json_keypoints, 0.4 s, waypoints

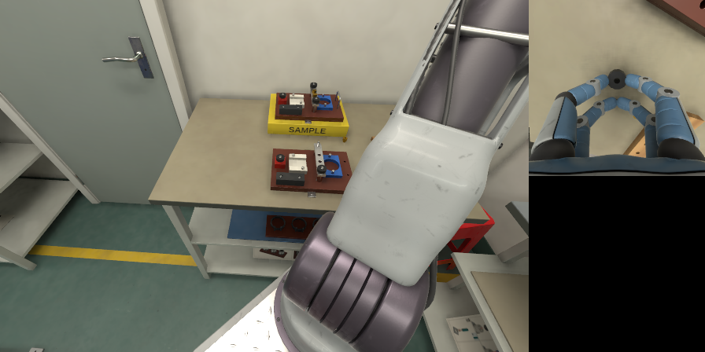R 427 -472 27, 0 0 -100, 95 -31 0, 21, tips 18 -18 147, 18 19 146, -18 6 142, -18 -7 143. Base. Camera 287 141 543, 53 -42 -74, -63 -78 0
{"arm": {"points": [426.4, -471.7, 147.2, 407.2, -465.9, 27.1, 446.2, -478.6, 27.3], "thumb": [18.4, -17.9, 146.7], "index": [18.4, 19.2, 146.2], "middle": [-18.4, 6.5, 142.4], "ring": [-18.4, -7.3, 142.8]}, "base": [0.0, 0.0, 0.000]}

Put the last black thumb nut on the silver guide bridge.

{"arm": {"points": [461.4, -451.5, 176.1, 449.0, -454.0, 56.1, 474.9, -450.0, 56.2], "thumb": [18.4, -8.8, 143.4], "index": [18.4, 4.5, 141.3], "middle": [-18.4, 5.1, 141.7], "ring": [-18.4, -5.7, 141.6]}, "base": [0.1, 0.1, 0.000]}
